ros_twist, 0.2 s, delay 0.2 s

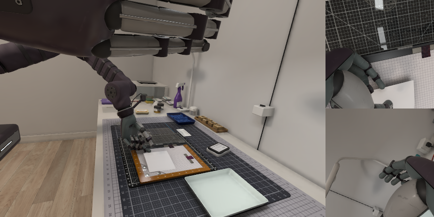R 536 -314 437, 73 67 14, 69 -72 -10, 114, tips 15 -24 137, 21 109 141, 4 109 141, -13 110 136, -28 111 118. L 651 13 56, 48 -74 -47, 9 -49 87, 10, tips 15 -23 139, 15 -61 140, 7 -35 80, -9 -32 70, -22 -32 63. Camera 485 -503 366, 36 89 -27, 93 -35 8

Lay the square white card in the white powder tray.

right_twist: {linear: {x: 0.000, y: 0.000, z: 0.000}, angular: {x: 0.00, y: 0.00, z: 0.00}}
right_gripper: {position: 0.114}
right_thumb: {thumb_x: 0.000, thumb_y: 0.000, thumb_z: 0.000}
right_index: {index_x: 0.000, index_y: 0.000, index_z: 0.000}
right_middle: {middle_x: 0.000, middle_y: 0.000, middle_z: 0.000}
right_ring: {ring_x: 0.000, ring_y: 0.000, ring_z: 0.000}
right_little: {little_x: 0.000, little_y: 0.000, little_z: 0.000}
left_twist: {linear: {x: 0.003, y: -0.022, z: 0.055}, angular: {x: -0.19, y: -0.03, z: 0.01}}
left_gripper: {position: 0.011}
left_thumb: {thumb_x: 0.000, thumb_y: 0.000, thumb_z: 0.000}
left_index: {index_x: 0.000, index_y: 0.000, index_z: 0.000}
left_middle: {middle_x: 0.000, middle_y: 0.000, middle_z: 0.000}
left_ring: {ring_x: 0.000, ring_y: 0.000, ring_z: 0.000}
left_little: {little_x: 0.000, little_y: 0.000, little_z: 0.000}
